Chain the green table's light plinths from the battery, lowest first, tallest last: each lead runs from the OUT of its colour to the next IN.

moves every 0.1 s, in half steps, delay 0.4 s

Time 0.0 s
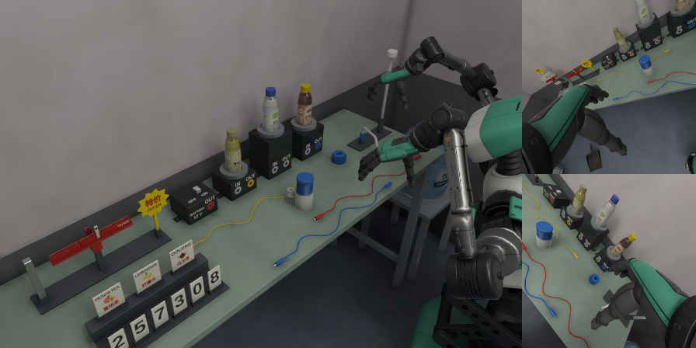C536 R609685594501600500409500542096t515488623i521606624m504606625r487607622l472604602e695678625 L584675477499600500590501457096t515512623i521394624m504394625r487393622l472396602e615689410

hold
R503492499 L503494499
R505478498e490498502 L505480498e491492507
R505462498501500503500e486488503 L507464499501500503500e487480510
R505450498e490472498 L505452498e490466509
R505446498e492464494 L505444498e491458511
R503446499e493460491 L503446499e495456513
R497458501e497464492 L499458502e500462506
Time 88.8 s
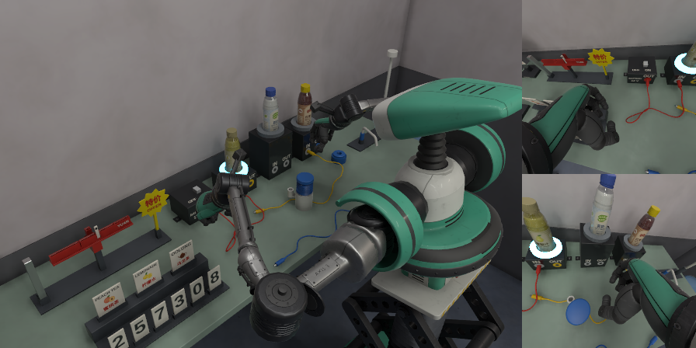C536 R542713562472595487477506597015t518526606i517568608m507543574r490541566l478539560e638677581 L477711484525591532594485470014t517474606i517432608m507456574r490460566l478460559e513675379

R414550456504492500500
R422558459504492500500
R432568465504492500500
R452574476504494500500
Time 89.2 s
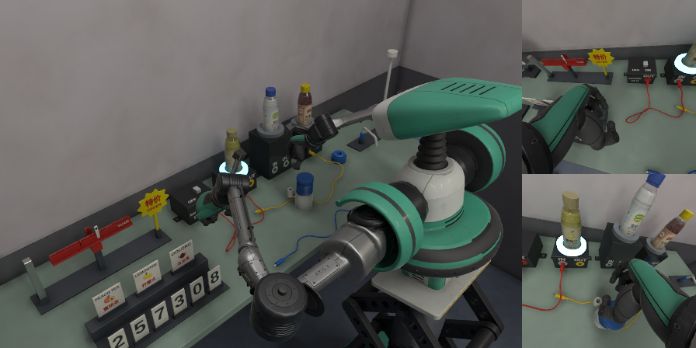C536 R523723552474596489472504596015t518526606i517568608m507543574r490541566l478539560e617681576 L477711484525591532594485470014t517474606i517432608m507456574r490460566l478460559e513675379

R467576484502496501500
R482570491502496501500
R493562497
R500552500
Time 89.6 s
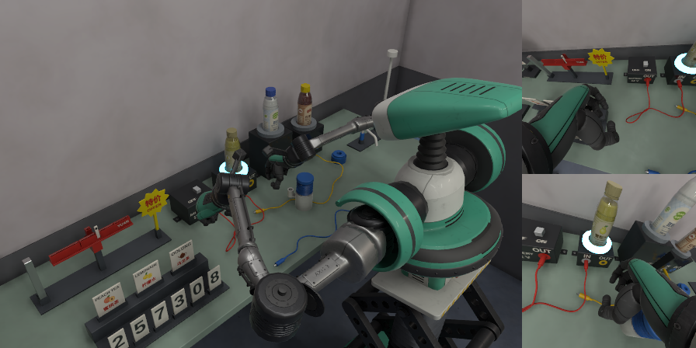C536 R508737544476597491466501594015t518526606i517568608m507543574r490541566l478539560e603686568 L477711484525591532594485470014t517474606i517432608m507456574r490460566l478460559e513675379

R500540500
R500522500
R500506500
hold
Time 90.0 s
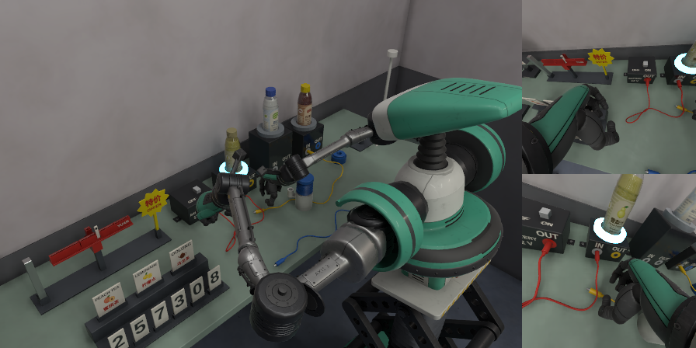C536 R506751543476597491465500594015t518526606i517568608m507543574r490541566l478539560e601692566 L477711484525591532594485470014t517474606i517432608m507456574r490460566l478460559e513675379

hold
hold
R500502500
R500506500
R500510500
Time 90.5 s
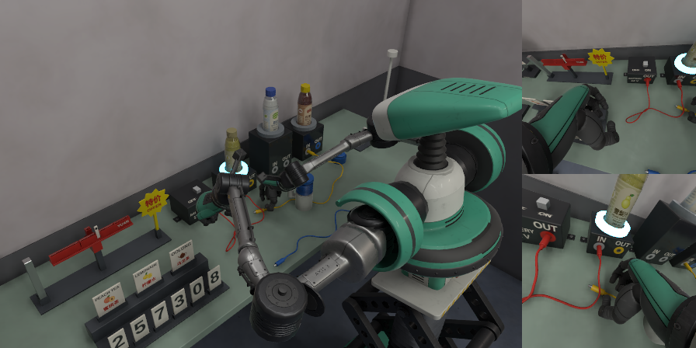C536 R506754543476597491465500594015t518526606i517568608m507543574r490541566l478539560e601693565 L477711484525591533594485470014t517474606i517432608m507456574r490460566l478460559e513675379

R500510500
R500510500
R500510500
R500510500
R500510500
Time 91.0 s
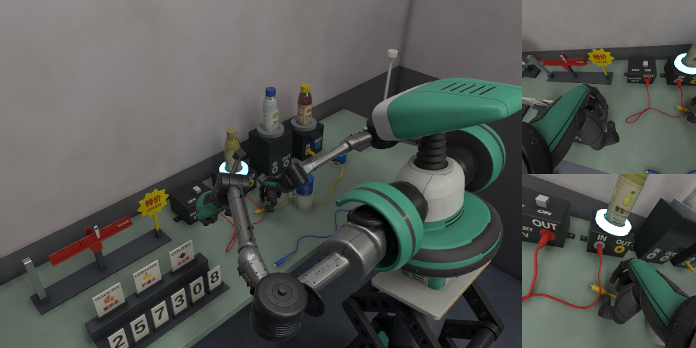C536 R506755543476597491465500594015t518526606i517568608m507543574r490541566l478539560e600694565 L477711484525591533594485470014t517474606i517432608m507456574r490460566l478460559e513675379

R500510500
R500510500
R500510500
R500508500
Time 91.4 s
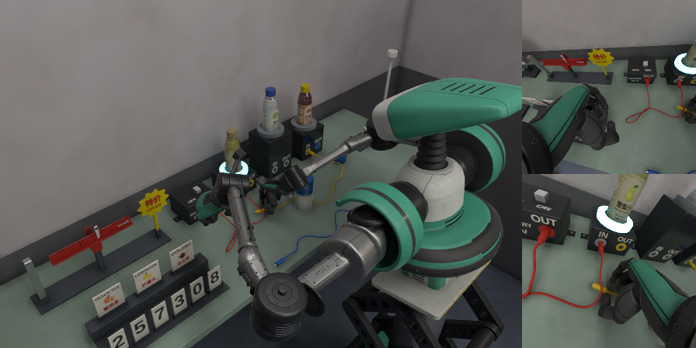C536 R506758543476597491465500594015t518526606i517568608m507543574r490541566l478539560e600695565 L477711484525591533594485470014t517474606i517432608m507456574r490460566l478460559e513675379

R501508498
R501508498
R500508500
R500508500
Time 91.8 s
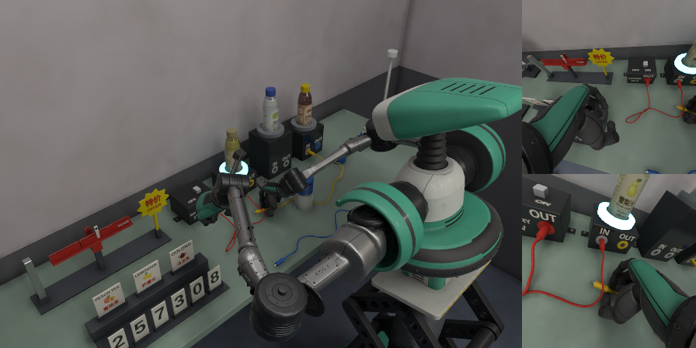C536 R506760543476597491465500594015t518526606i517568608m507543574r490541566l478539560e600696564 L477711484525591533594485470014t517474606i517432608m507456574r490460566l478460559e513675379

R500508500
R500500500i500499500
Rt499500501
hold
